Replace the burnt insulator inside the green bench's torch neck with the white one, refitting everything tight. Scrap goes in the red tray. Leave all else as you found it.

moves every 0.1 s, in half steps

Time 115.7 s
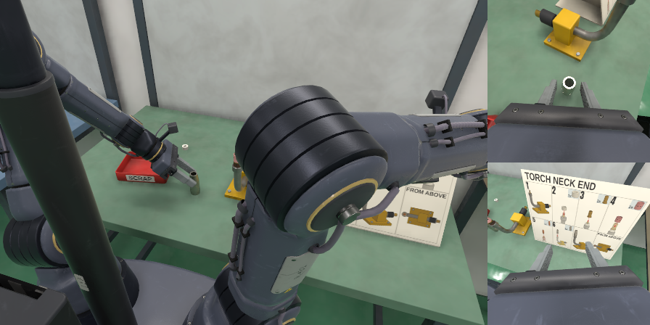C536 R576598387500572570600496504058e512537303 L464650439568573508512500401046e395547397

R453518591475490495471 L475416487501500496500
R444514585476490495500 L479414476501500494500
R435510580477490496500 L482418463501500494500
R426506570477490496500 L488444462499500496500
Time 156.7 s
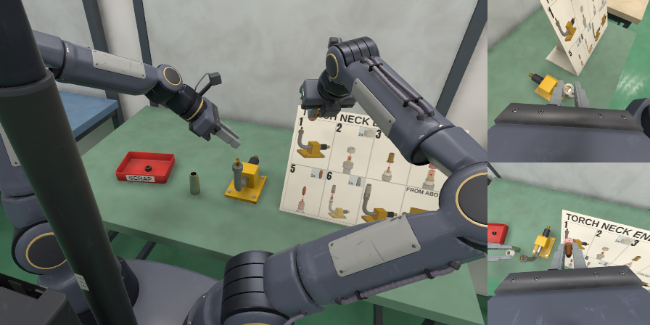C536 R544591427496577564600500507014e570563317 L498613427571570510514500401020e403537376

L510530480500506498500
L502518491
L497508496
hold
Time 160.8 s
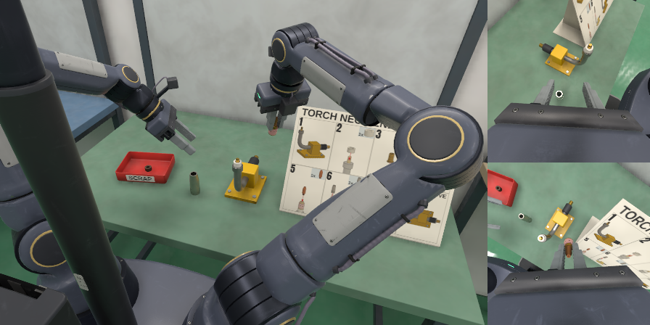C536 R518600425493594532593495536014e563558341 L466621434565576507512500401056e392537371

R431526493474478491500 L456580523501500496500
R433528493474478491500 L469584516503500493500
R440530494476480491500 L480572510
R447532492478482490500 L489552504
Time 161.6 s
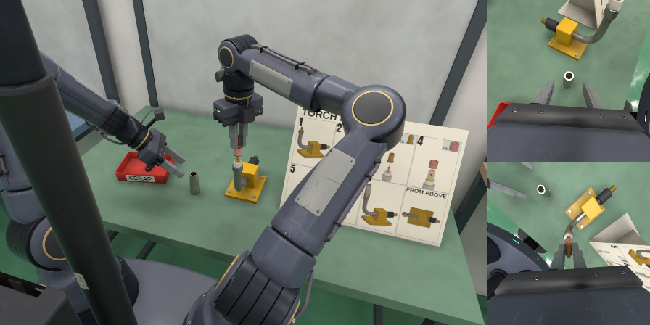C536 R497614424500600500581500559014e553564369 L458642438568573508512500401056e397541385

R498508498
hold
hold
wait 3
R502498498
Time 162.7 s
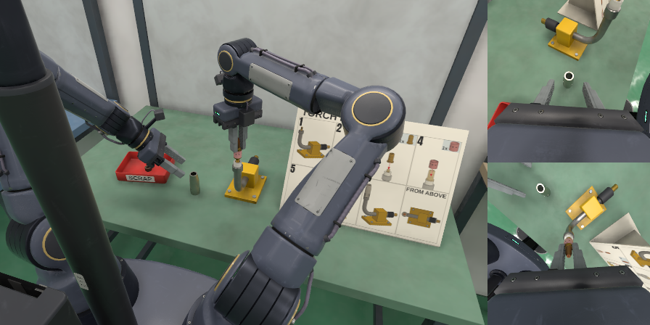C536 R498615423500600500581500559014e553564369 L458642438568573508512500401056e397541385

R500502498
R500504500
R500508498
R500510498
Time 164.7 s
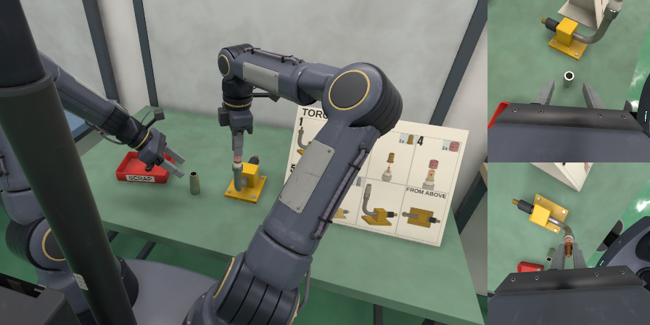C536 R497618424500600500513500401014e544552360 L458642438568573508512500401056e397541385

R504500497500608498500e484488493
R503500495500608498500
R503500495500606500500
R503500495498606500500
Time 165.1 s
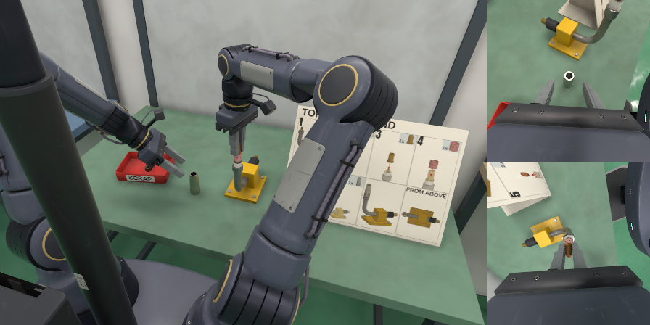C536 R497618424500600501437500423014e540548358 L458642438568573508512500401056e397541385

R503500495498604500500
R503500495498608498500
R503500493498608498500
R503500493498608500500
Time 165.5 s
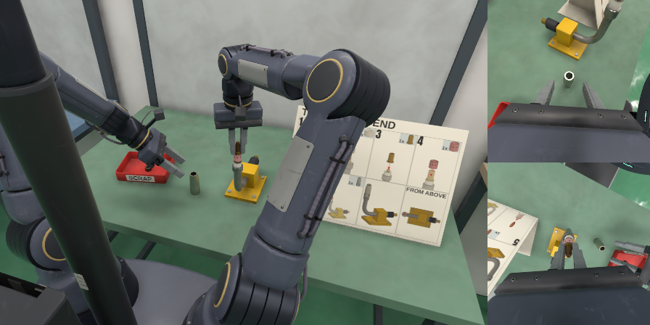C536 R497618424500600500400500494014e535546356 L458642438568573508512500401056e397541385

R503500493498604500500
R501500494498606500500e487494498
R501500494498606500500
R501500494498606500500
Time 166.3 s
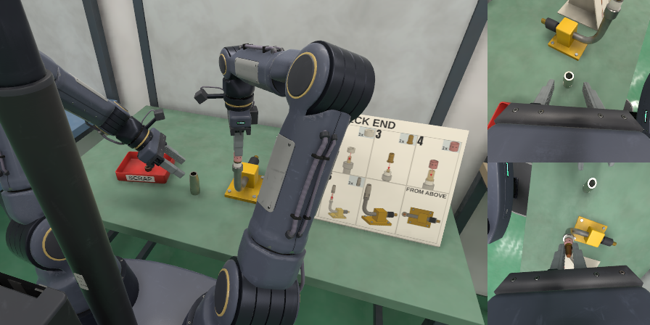C536 R498618424500600500499500600014e528542353 L458642438568573508512500401056e397541385

R499500496498606500500
R499500496500608500500
R499500496500602500500e490498500
R499500496498574500500
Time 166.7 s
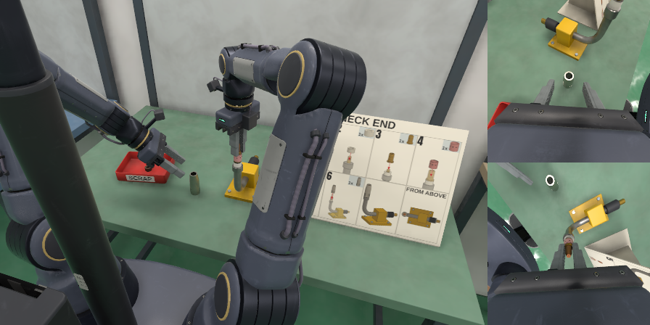C536 R498618424500600500569500572014e525541352 L458642438568573508512500401056e397541385

R500500498500546500500
R500500498500534500500
R500500498500532500500
R500500498500530500500
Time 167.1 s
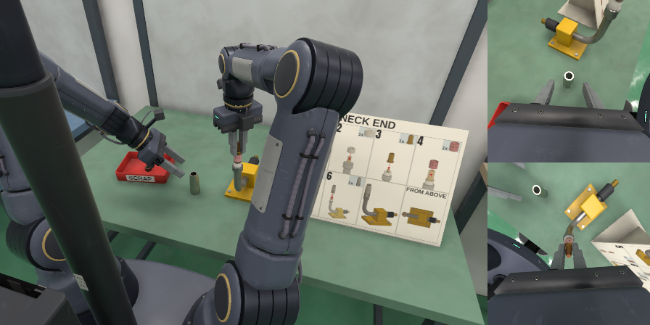C536 R498618424500600500586500551014e523540352 L458642438568573508512500401056e397541385

R500502498500530500500e471492496
R500500498500526500500e451488491
R500500498500514500500
R500500498500504500500
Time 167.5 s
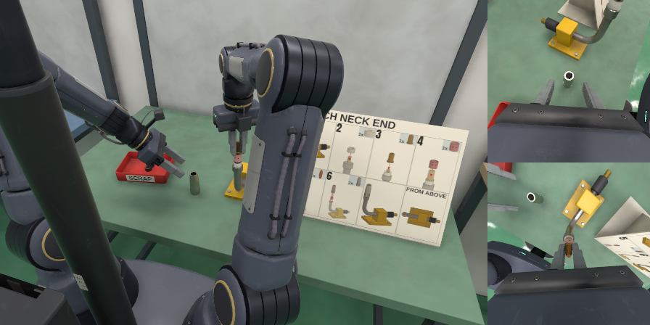C536 R497618424500600500593500537014e517539350 L458642438568573508512500401056e397541385

hold
hold
R500500498500500500515
R500500498500500500510
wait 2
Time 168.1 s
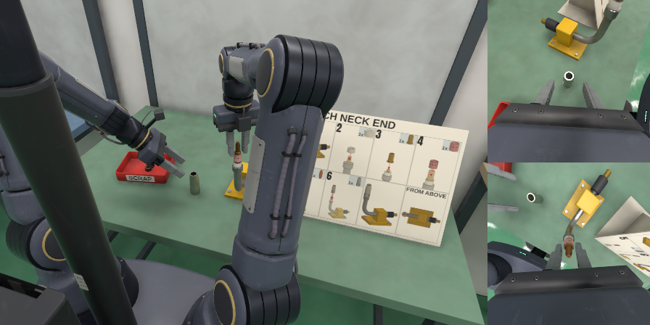C536 R497618424500600500593500537024e517539350 L458642438568573508512500401056e397541385

R502500498500482500500
R502500498500440500500
R502498498500406500500
R500498498500392500500
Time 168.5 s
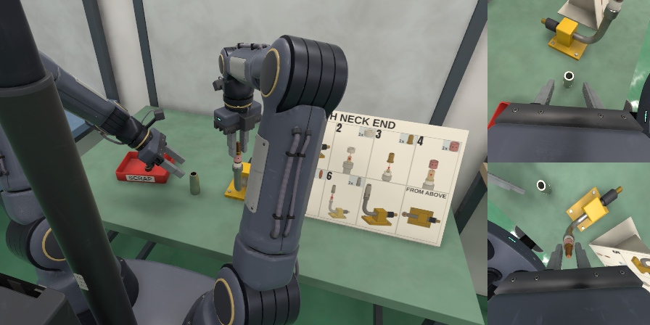C536 R498618424500600500571500571024e519539351 L458642438568573508512500401056e397541385

R500498498500390500500
R500498498500390500500
R502498498500390500500
R502498498500390500500
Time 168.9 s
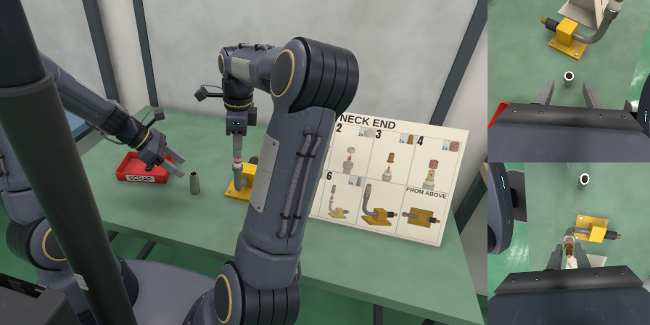C536 R497618424500600500496500600024e523540352 L458642438568573508512500401056e397541385

R502498498500388500500
R499500496500392500500
R500500498500392500500
R500498498500390500500
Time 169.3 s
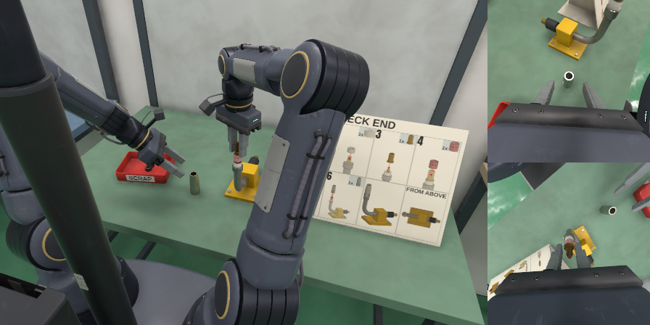C536 R498618424500600500423500563024e526541353 L458642438568573508512500401056e397541385

R500498498500390500500
R500500498500390500500
R502500498500392500500
R500498498500392500500
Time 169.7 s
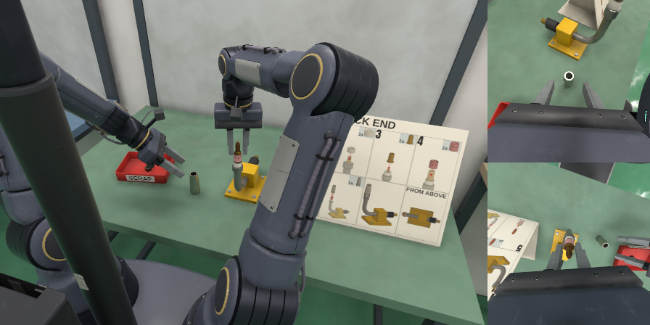C536 R498618424500600500401500485024e530543354 L458642438568573508512500401056e397541385

R500498498500390500500
R500498498500392500500
R502498498500394500500
R502498498500390500500
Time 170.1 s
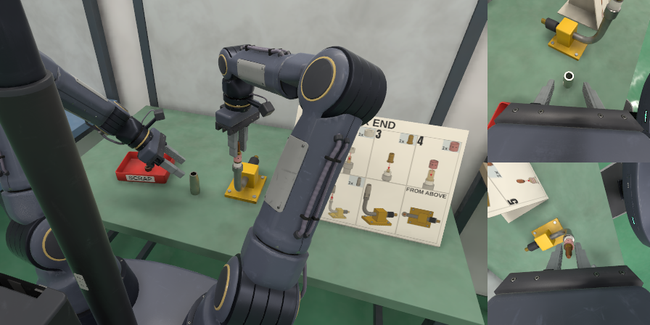C536 R498618424500600500445500417024e533545355 L458642438568573508512500401056e397541385

R500500498500392500500
R500500498502390500500
R499498496502390500500e523514512
R499498496500390500500
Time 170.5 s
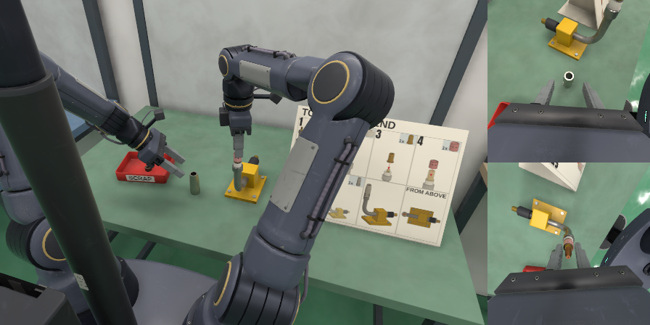C536 R497618424500600500524500403024e538547357 L458642438568573508512500401056e397541385

R500500498500390500500
R500500498500392500500
R502498498500390500500
R500498498500390500500
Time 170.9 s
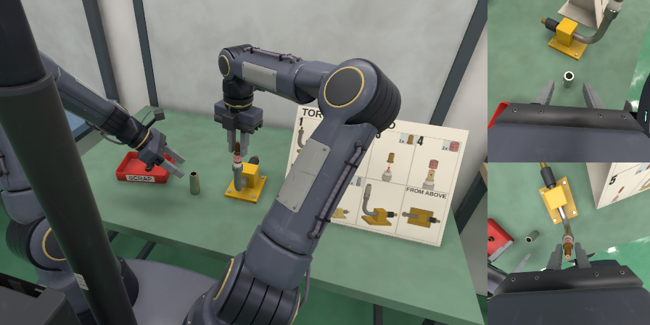C536 R498618424500600500588500453024e542550360 L458642438568573508512500401056e397541385

R500498498500392500500
R500498498502390500500
R500500498500398500500
R500500498500416500500e520524516
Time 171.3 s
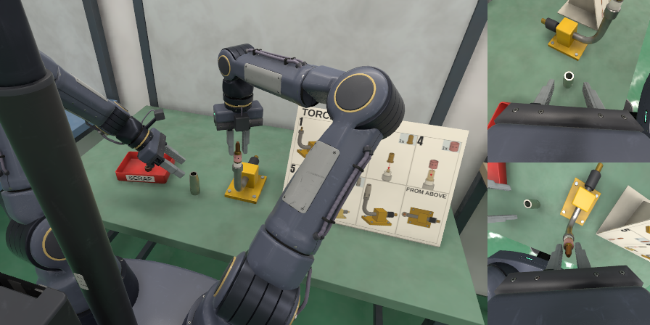C536 R498618424500600500595500532024e546554362 L458642438568573508512500401056e397541385

R500500498500440500483e529534523
R500500498500466500500e529536525
R500498498500488500500e518526517
R500498498500496500500
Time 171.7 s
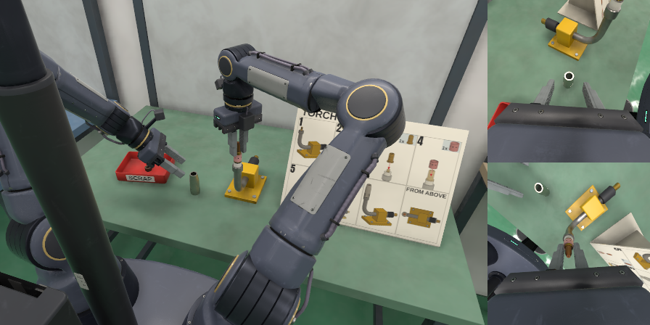C536 R497618424500600500581500559015e551561367 L458642438568573508512500401056e397541385

hold
hold
hold
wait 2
R500498498500546500500
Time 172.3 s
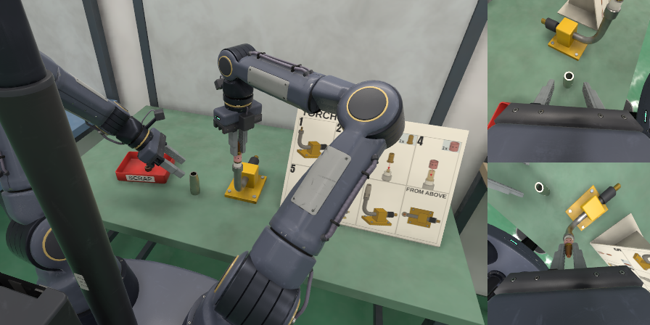C536 R497618424500600500583500556015e551561367 L458642438568573508512500401056e397541385

R500498498500590500500
R502498498500608500500
R502498498500606500500
R502498498500606500500
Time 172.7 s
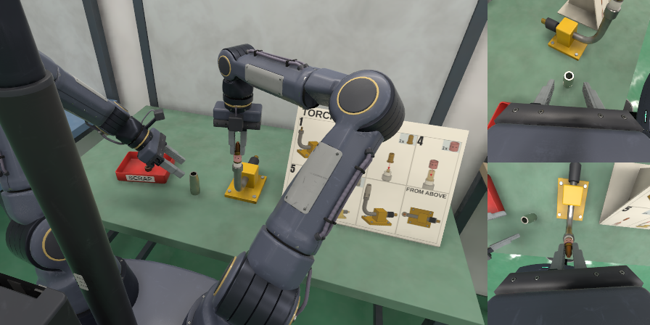C536 R497618424500600500598500478015e547555363 L458642438568573508512500401056e397541385

R502498498500606500500e484482489
R502498498500606500500
R502498498500608500500
R504498497500606500500
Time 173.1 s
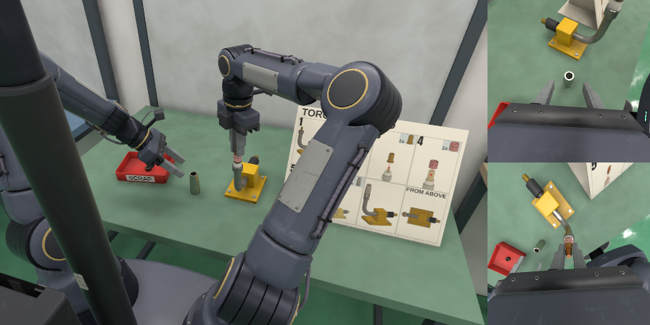C536 R497618424499600500551500414015e543551360 L458642438568573508512500401056e397541385

R504498497500608498500
R504498497500606498500
R504498497500608498500
R503498495500608498500
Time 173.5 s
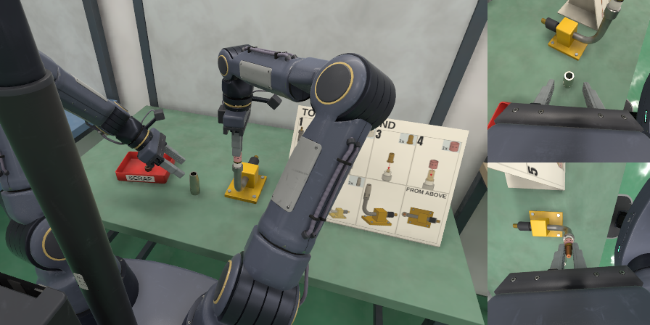C536 R497618424500600500473500404015e538548358 L458642438568573508512500401056e397541385

R503498495500606500500e487492495
R503498495500608500500
R503498495500608500500
R503498495498606498500
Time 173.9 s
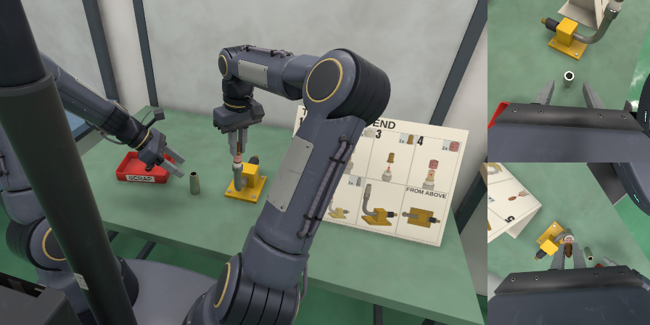C536 R497618424500600501411500454015e535545356 L458642438568573508512500401056e397541385

R503498493498608498500
R503498493498606500500
R501498494500606500500
R501498494498606500500
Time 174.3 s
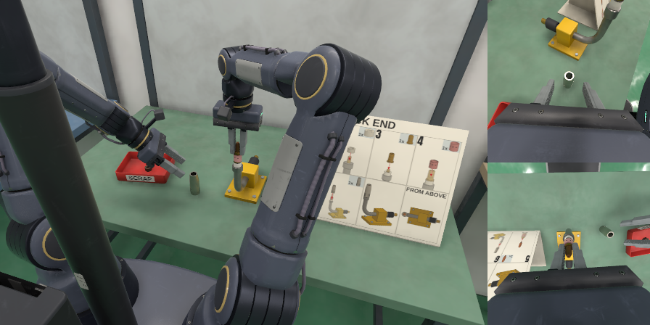C536 R497618424500600501405500533015e531543354 L458642438568573508512500401056e397541385

R501498494498606500500
R501498494498608500500
R501498494500606500500
R501498494500608500500
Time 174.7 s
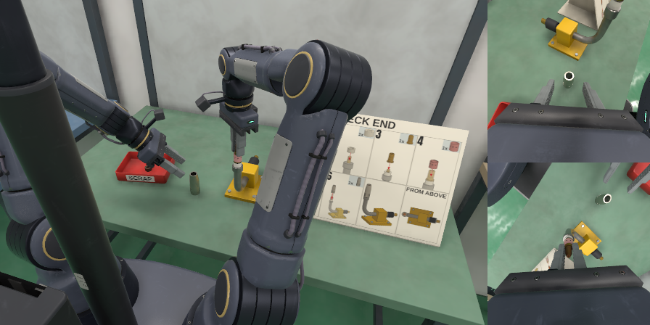C536 R498618424500600500459500591015e527542353 L458642438568573508512500401056e397541385

R499498494500608500500
R499498496500608500500e489496498
R499498496500608500500
R499498496500608500500
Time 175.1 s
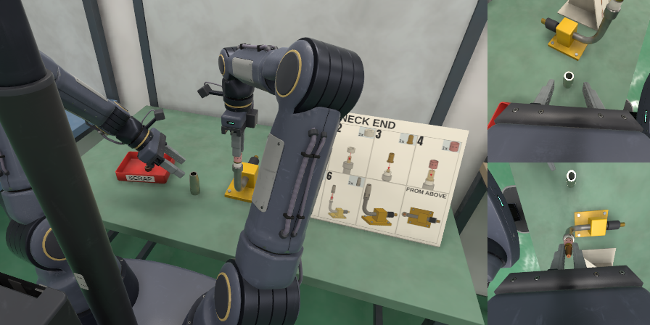C536 R498618424500600500538500592015e524540352 L458642438568573508512500401056e397541385

R499498496500602500500
R499498496500582502500
R500498498500560502500
R500498498500546500500
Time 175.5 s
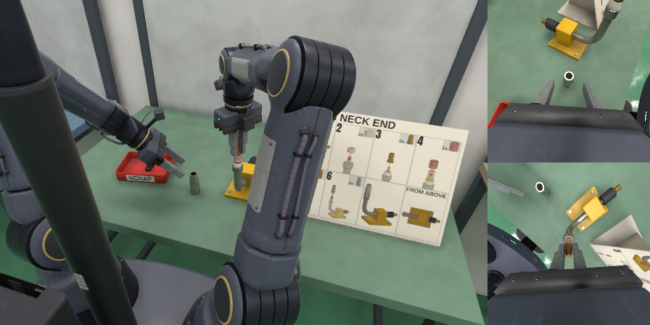C536 R498618424500600500582500557015e521539351 L458642438568573508512500401056e397541385

R500498498498546500500
R500498498500538500500e473494497
R502498498500518500500
hold
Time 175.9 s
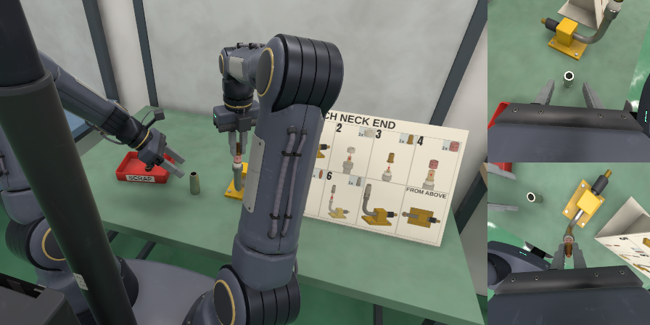C536 R497618424500600500593500538015e517538350 L458642438568573508512500401056e397541385

hold
R502498498500500500500
R500498498500500500514
R500498498500500500510
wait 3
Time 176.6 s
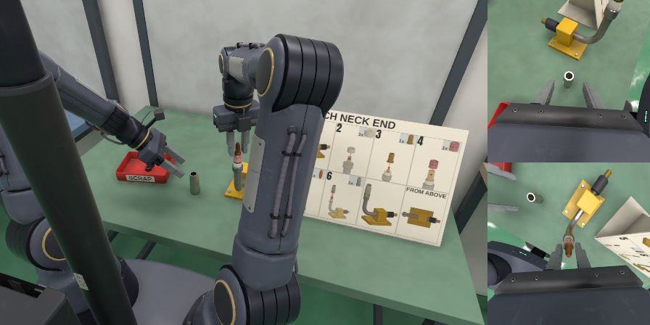C536 R497618424500600500593500538025e517538350 L458642438568573508512500401056e397541386

hold
R502500498500498500500
R502500498500464500500
R500498498500418500500
R502498498500396500500
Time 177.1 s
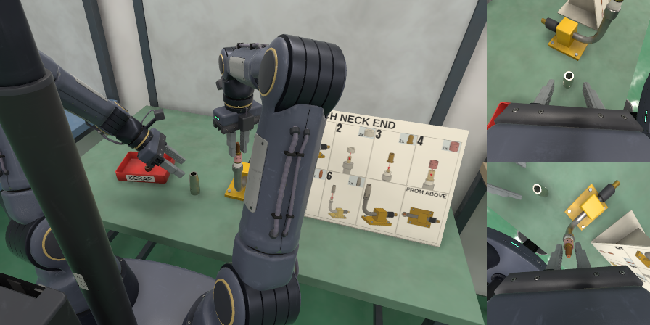C536 R497618424500600500577500563025e518539351 L458642438568573508512500401056e397541386

R502498498500392500500
R499500496500390500500
R499498496500390500500
R502498498500392500500
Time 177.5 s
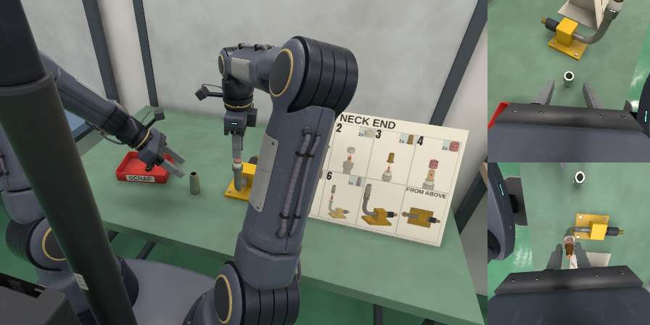C536 R497618423500600500505500600025e522540352 L458642438568573508512500401056e397541386

R502498498500392500500
R500500498500390500500
R500500498500390500500
R500500498500392500500
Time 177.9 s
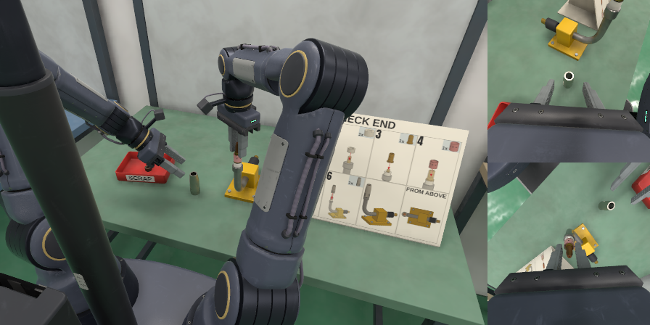C536 R498618424500600500430500571025e526541353 L458642438568573508512500401056e397541385

R500498498500390500500
R500498498500390500500
R500498498500390500500
R502500498500392500500
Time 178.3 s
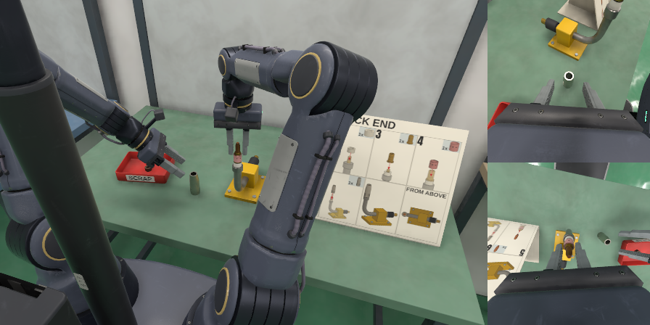C536 R497618424500600500400500495025e529542354 L458642438568573508512500401056e397541385

R502500498500392500500
R500498498500390500500
R500498498500392500500
R500498498500392500500
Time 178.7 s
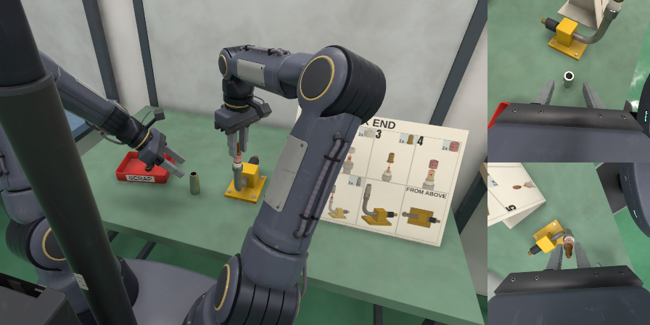C536 R498618424500600500437500423025e533544355 L458642438568573508512500401056e397541385

R499500496500392500500
R500500498502390500500
R500500498502392500500e523516512
R500498498500392500500
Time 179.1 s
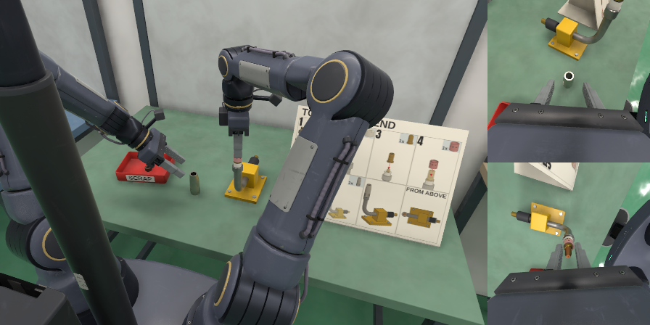C536 R497618424500600500514500401025e537547357 L458642438568573508512500401056e397541385

R502498498500390500500
R500498498500390500500
R500500498500392500500
R500500498500390500500
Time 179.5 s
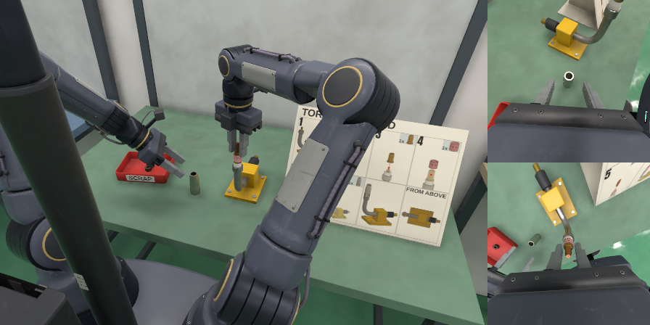C536 R497618424500600500583500444025e542550359 L458642438568573508512500401056e397541385

R502500498502392500500
R500498498502392500500
R499498496500392500500
R500500498500406500500
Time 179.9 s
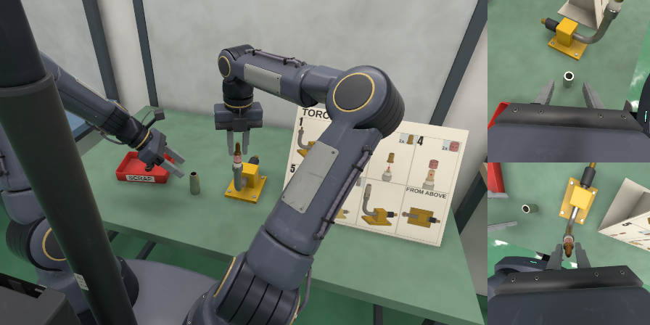C536 R497618424500600500597500523025e546554362 L458642438568573508512500401056e397541385

R500500498500426500483e525530522
R500498498500454500500e528536527
R502498498500478500500e523532522
hold
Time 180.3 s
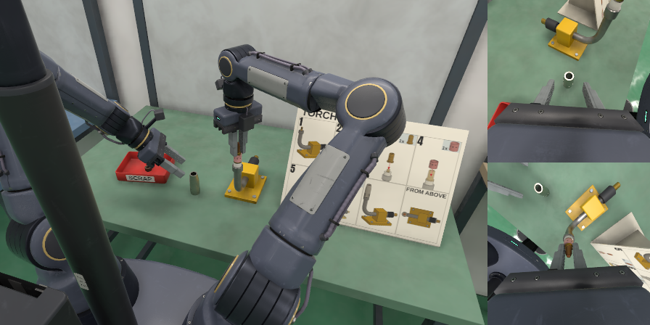C536 R497618424500600500581500558015e551560366 L458642438568573508512500401056e397541385

hold
R500498498500500500500
hold
hold
R500500498500544500500
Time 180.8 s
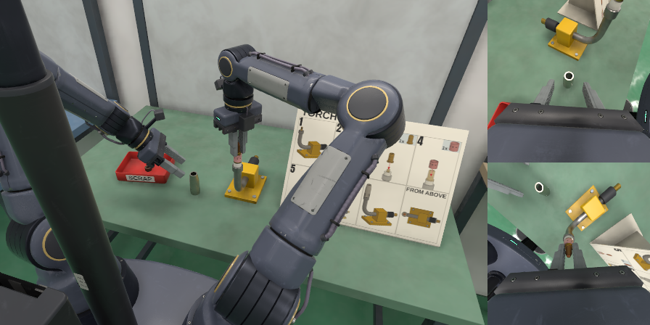C536 R497618424500600500583500556014e551561367 L458642438568573508512500401056e397541385

R500500498500588500500
R502500498500602500500
R502500498500604500500e485482487
R502500498500602500500
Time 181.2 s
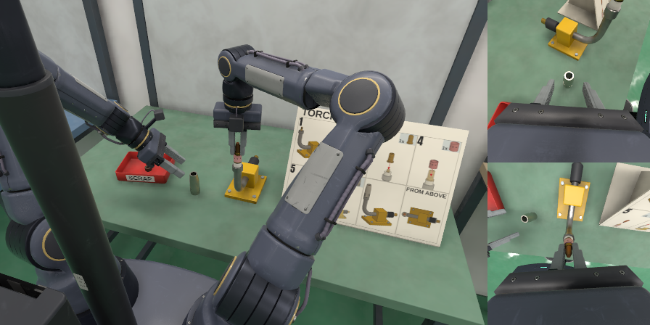C536 R497618424500600500598500482014e548556363 L458642438568573508512500401056e397541385

R502500498500602500500
R502500498500604500500
R502500498500604500500
R504500497500602500500
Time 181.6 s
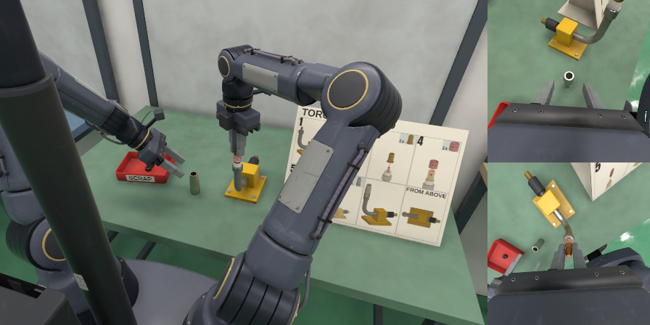C536 R497618424500600500557500418014e543551360 L458642438568573508512500401056e397541385

R504500497500604500500
R504500497500604498500
R504500497500602498500
R503500495500604500500
